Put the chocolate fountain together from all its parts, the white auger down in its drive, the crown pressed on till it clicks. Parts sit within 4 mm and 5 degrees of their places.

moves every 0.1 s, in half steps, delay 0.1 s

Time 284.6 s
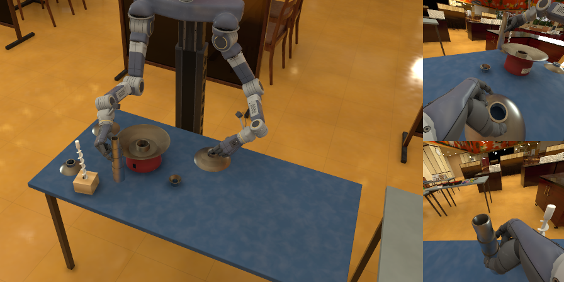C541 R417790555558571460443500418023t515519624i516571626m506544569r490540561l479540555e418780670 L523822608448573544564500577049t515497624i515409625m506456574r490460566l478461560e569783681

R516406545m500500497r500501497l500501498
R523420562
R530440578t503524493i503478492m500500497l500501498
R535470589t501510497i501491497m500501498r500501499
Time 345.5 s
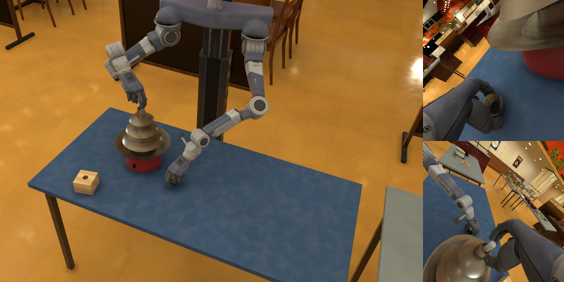C541 R437757600511599494558489419033t515523624i523571625m506570625r490541563l479539558e398759679 L478838565497600497576505565044t515483624i523424625m506425625r490460566l479461559e567768619

Rr500500502l500500501 Lt500496500i500505500m500505500
Rr500500502 Lt500499500i500505500m500505500
R501492502 L502492504t500498500i500501500m500501500
R501474502 L502476504t500489498i500504499m500504498r500500498l500500499
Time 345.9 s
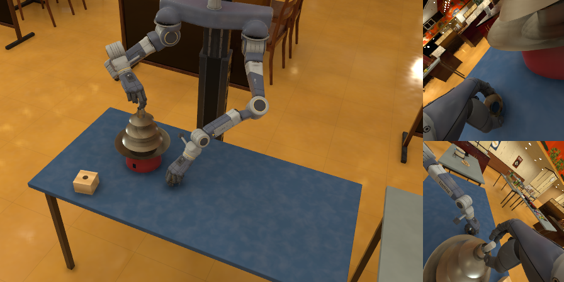C541 R437757600511599494558489419033t515523624i523570625m506571625r490541565l478539560e398759679 L478837565497600497576505565038t515482625i523428626m506429626r490460566l479461559e567768619

R500450500 L501452502t501480496i499507498m500507497r500500497l500500497
R491426491 L499426503t502477494i499510497m500510496
R478416475e482428460 L496408506500502500500t502479495r500500497l501500497e514468478
R457432453e488428459 L492398508500504500500t502479495i499510498m500511496r500500497l501500498e513460475
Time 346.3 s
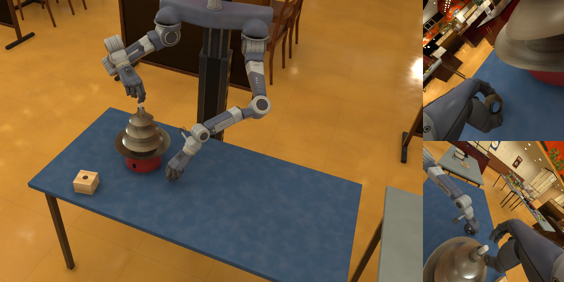C541 R435747599511599494558489419033t515523624i523570625m506571625r490541566l478539560e396752674 L478828566496600497576505565035t515479624i523429625m506429625r490460563l479461557e570766618

R441460436 L490396513500506500500l501499498e507460475
R434496431 L485396515500506500500r500500497l500500498e500460476
R439522437 L480400520502508499500e491458475
R456530454 L475400527502510499500r500500497l500500498e485456476
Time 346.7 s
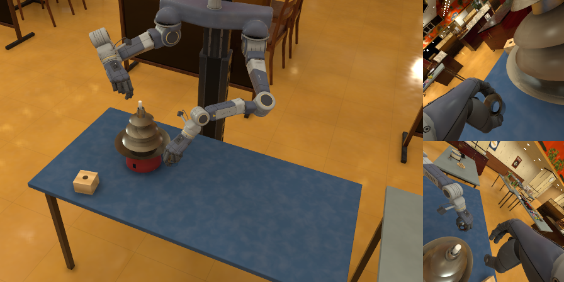C541 R424738586511599494558489419033t515523624i523570625m506571625r490541566l478539560e395740666 L475806568496600496578505562035t516479624i524429625m506429625r491460560l479460555e572758613

R473524473 L472402530500512500500e481452476
R489512490 L466404532500514500500e475452478
L464406533500514500500r499499499l500499499e470452481
L462408539500514500500e464454483
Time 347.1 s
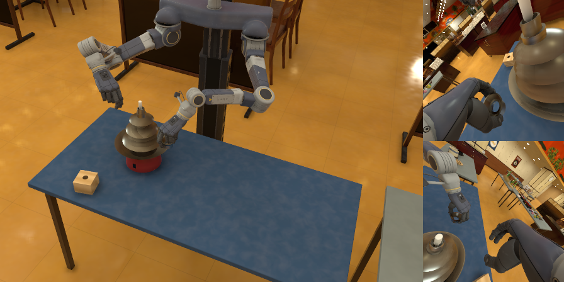C541 R417743579511599494558489419033t515523624i523570625m506571625r490541566l478539560e396739664 L468785574496600497583505555035t516479624i524429625m506429625r491460558l479460553e568748608

L461412539500516500500e461456487
L458412538501518502500r500499499l500499499e456454489
L458412538501516502500e455450492
L459412540500516500500e452448495
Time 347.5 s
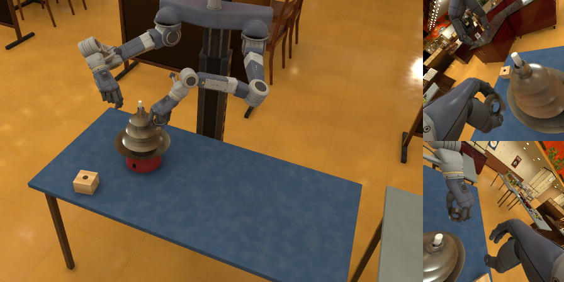C541 R417743579511599494558489419033t515523624i523570625m506571625r490541566l478539560e396740664 L459765582496600498590505544035t516479624i524429625m506429625r490459557l478459552e560738604

L459414540500518500500r500498499e449446499
L458414543500518500500
L454428544500518500500
L449466549500520500500
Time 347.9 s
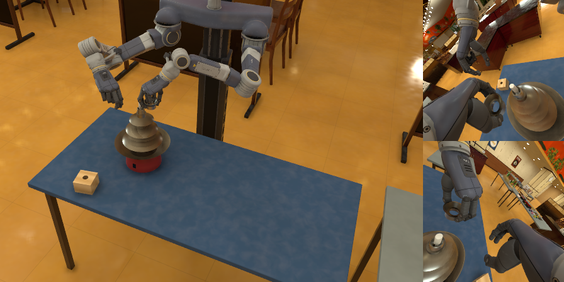C541 R417743579511599494558489419033t515523624i523570625m506571625r490541566l478539560e396740664 L449747590496600498594505532035t516479624i524429625m506429625r490457556l478458551e549726604

L451504548501520502500
L465526535501514502500
L480528520500508500500
L495516509
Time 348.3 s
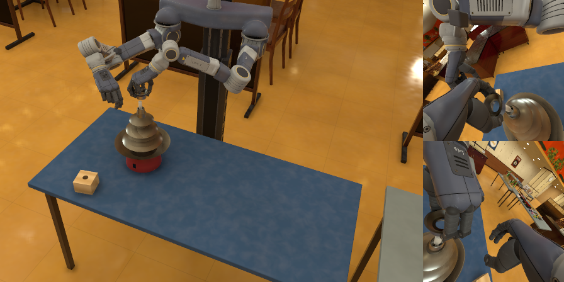C541 R416743579511599494558489419033t515523624i523570625m506571625r490541566l478539560e396740664 L439745599495600499598505519035t516479624i524429625m506429625r490457556l478458551e539725606

hold
hold
hold
hold
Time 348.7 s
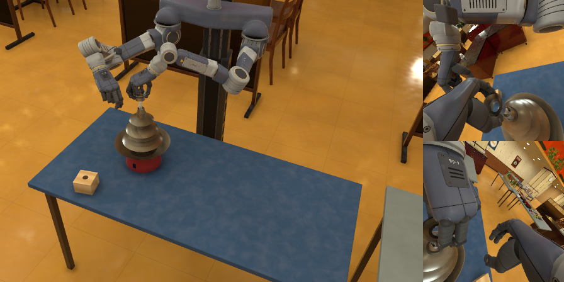C541 R417743579511599494558489419033t515523624i523570625m506571625r490541566l478539560e396740664 L438747600496600499598504518035t516479624i524429625m506429625r490457556l478458551e538726607

L503514501
L504530500498500501500
L504540500e508518499
L503542501
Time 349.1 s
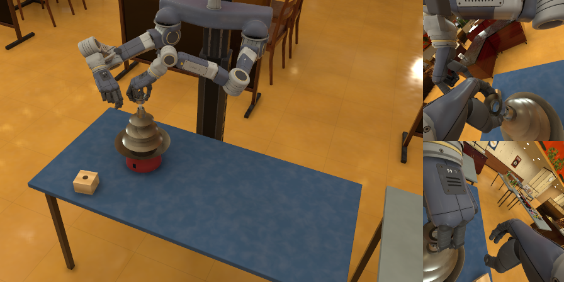C541 R417743579511599494558489419033t515523624i523570625m506571625r490541566l478539560e396740664 L438751600495600499598505518035t516479624i524429625m506429625r490457556l478458551e539728607

L503538501
L503530503
L503524501
L503520501
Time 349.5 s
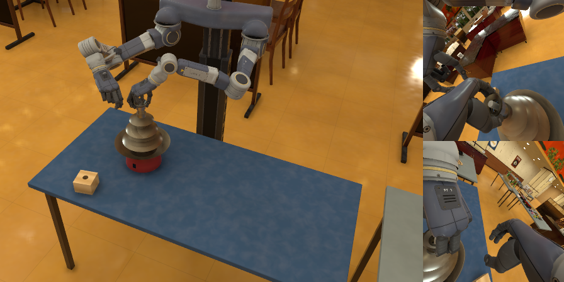C541 R417743579511599494558489419033t515523624i523570625m506571625r490541566l478539560e396740664 L438759600495600499598505518035t516479624i524429625m506429625r490457556l478458551e541732607

L503510503
L503502503
hold
hold
L503498501t501489498i499505499m500506498
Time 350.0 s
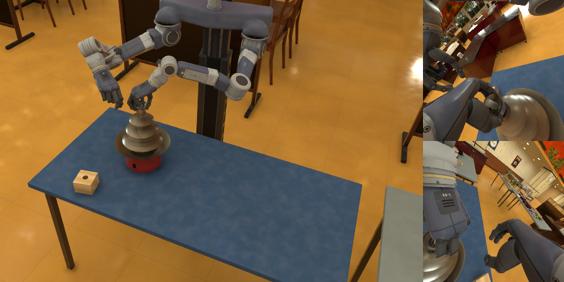C541 R417743579511599494558489419033t515523624i523570625m506571625r490541566l478539560e396740664 L438762600495600499598505518035t516479624i524429625m506429625r490457556l478458551e541734607

Lt501500500i500501500m500501500
Lt500501500i500498500m500499500
Lt500502500i500497500m500497500
Lt500503500i500496500m500496500
Lt499508500i500492500m500490500r500501502l500501501
Lt499511500i500488500m500488500r500504503l500501503
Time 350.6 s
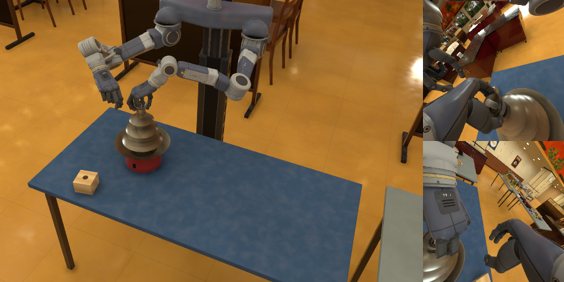C541 R417743579511599494558489419033t515523624i523570625m506571625r490541566l478539560e396740664 L438762600495600499598505518041t516482624i524426625m506426625r490457556l478458551e541734607

Lm500490500r500501505l500501503
Lr500501503l501502506
L502496504r500499505l500500503
L502484504r500501505l500500503
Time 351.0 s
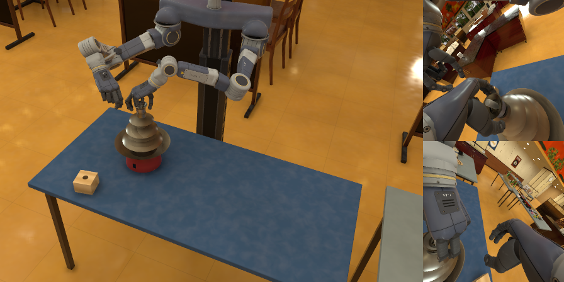C541 R417743579511599494558489419033t515523624i523570625m506571625r490541566l478539560e396740664 L438762600495600499598505518063t515492624i524415625m506414625r490459560l478460555e541734607

L502472504r500501505l500500502
L503468503501500497500r500500502l501501503
L503472503t500494500i500505500m500504500r500500501
L503478501t500487500i500513500m500512500
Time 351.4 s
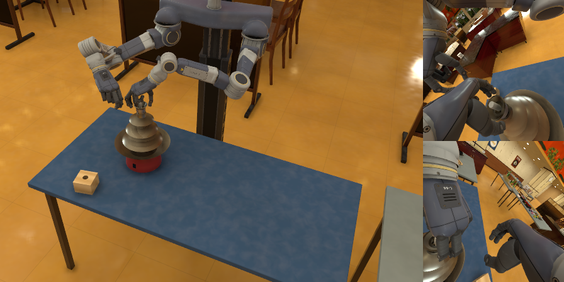C541 R417743579511599494558489419033t515523624i523570625m506571625r490541566l478539560e396740664 L438756600496600499598504518064t515493624i524414625m506414625r490460566l479461559e539731607

L503486501t500487500m500512500
Lt500489500i500510500m500512500
Lt501495500i500502500m500502499l500500499
L503498501t500501500i500502500m500503500l501500500
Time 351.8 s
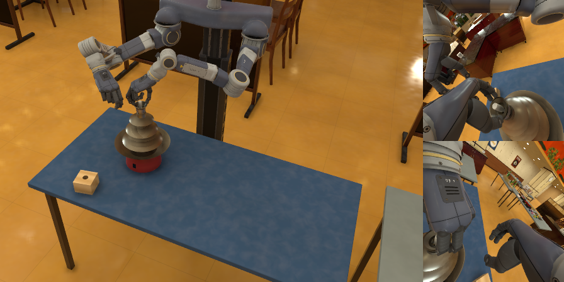C541 R417743579511599494558489419033t515523624i523570625m506571625r490541566l478539560e396740664 L438754600497600499598504518038t515480624i524427625m506426625r490460566l479461560e539730607

Lt500501500l501500500
Lt501491498i499506499m500507499r500500498l500500499
Lt500498500i500501500m500501500r499500500l499500500
Lt500494499i500503500m500503499
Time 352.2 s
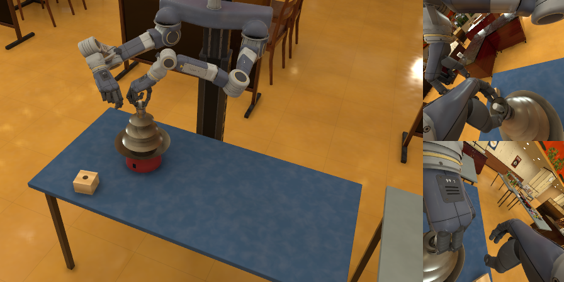C541 R417743579511599494558489419033t515523624i523570625m506571625r490541566l478539560e396740664 L438754600497600499598504518033t515478624i524430625m506430625r490460566l479461559e539730607

L503500503t499503501i500498501m500498501r500500501l500500501
L503508503
L503516503
L503518501
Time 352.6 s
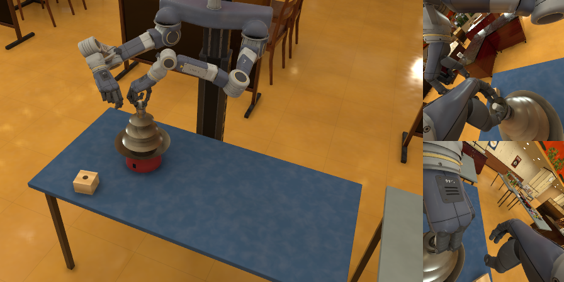C541 R417743579511599494558489419033t515523624i523570625m506571625r490541566l478539560e396740664 L438755600496600499598504518031t515476624i523430625m506430625r490460566l478461560e539730607

L503526501m500499500e506508499
L502532499
L502540499t501501501
L502542499i501500500
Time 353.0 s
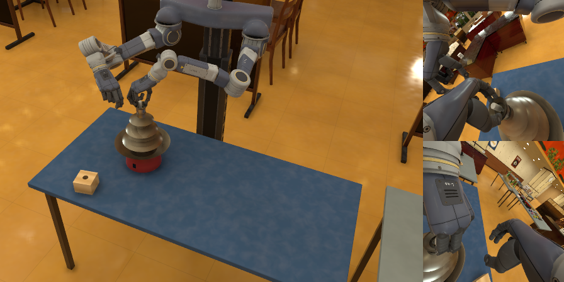C541 R417743579511599494558489419033t515523624i523570625m506571625r490541566l478539560e396740664 L438755601496600499598504518031t514476624i523430626m506430625r490460566l478461560e539730607

hold
Lt501502502
Li500501500m500501500
L502540499t501497500i500503499m500503499r500500499l500500499
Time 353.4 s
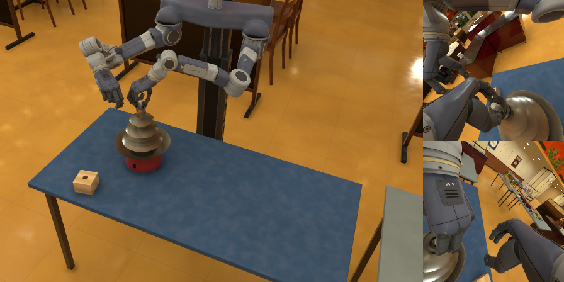C541 R417743579511599494558489419033t515523624i523570625m506571625r490541566l478539560e396740664 L438755600496600499598504518031t515476623i524429625m506430625r490460566l478461560e539730607

L502530499t501492499i499506499m500505499r500500497l501500497
L502518499t501493499i499505499
L501506497t501495500i499503500m500501500r500500497l501499497
L500496500t501498500i500499500m500499500r500500498l501500498
